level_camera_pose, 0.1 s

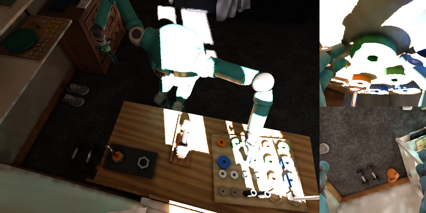R -421 991 953, -1 100 1, 83 1 -56, 126, tips 0 -75 146, 12 74 147, -12 74 147. L 533 1152 244, 33 88 -34, 63 7 77, 78, tips 0 48 146, 12 -47 147, -12 -47 147. Base. Camera 1181, -4 88 48, 100 4 0
R395748488499600501583501444126t500500500i500500500m500500500 L633788311533588466563507577078t500500500i500500500m500500500 B500500500

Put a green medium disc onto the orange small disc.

L633788311533588466563507577079
